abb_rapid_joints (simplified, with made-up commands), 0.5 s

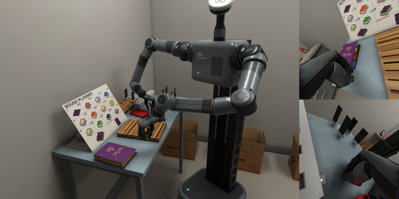R joints 53 100 -115 94 -61 64 7, 201 -477 19, -1 1 -100, -91 41 1, 6, tips 17 36 124, 24 58 125, 6 59 126, -13 40 64. L joints 53 30 -77 98 25 -61 65, 557 -68 88, 0 0 -100, -92 40 0, 6, tips 17 -34 123, 24 -56 124, 6 -57 124, -14 -42 56. Torso joints 757. Base. Camera 1095 661 639, -58 -74 -35, -77 63 -5
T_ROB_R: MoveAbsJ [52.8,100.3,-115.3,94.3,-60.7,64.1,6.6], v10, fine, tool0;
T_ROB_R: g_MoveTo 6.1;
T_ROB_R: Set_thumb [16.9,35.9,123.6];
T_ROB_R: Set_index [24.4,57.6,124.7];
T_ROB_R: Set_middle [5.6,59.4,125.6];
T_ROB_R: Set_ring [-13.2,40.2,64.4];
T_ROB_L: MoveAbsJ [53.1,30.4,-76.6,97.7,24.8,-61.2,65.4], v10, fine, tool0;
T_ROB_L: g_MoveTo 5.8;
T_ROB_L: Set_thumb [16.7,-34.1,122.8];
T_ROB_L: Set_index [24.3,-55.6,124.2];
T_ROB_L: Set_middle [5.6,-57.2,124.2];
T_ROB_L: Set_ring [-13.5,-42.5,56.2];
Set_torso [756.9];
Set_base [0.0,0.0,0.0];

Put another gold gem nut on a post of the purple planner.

T_ROB_R: MoveAbsJ [56.1,109.3,-112.0,100.9,-64.0,71.1,8.5], v150, fine, tool0;
T_ROB_R: g_MoveTo 0.0;
T_ROB_R: Set_thumb [18.3,49.2,119.5];
T_ROB_R: Set_index [23.5,51.6,122.7];
T_ROB_R: Set_middle [5.6,49.9,121.7];
T_ROB_R: Set_ring [-13.2,40.3,59.2];
T_ROB_L: g_MoveTo 0.0;
T_ROB_L: Set_thumb [18.7,-50.2,116.9];
T_ROB_L: Set_index [23.3,-45.9,120.4];
T_ROB_L: Set_middle [5.6,-48.3,120.1];
T_ROB_L: Set_ring [-13.4,-42.5,56.1];
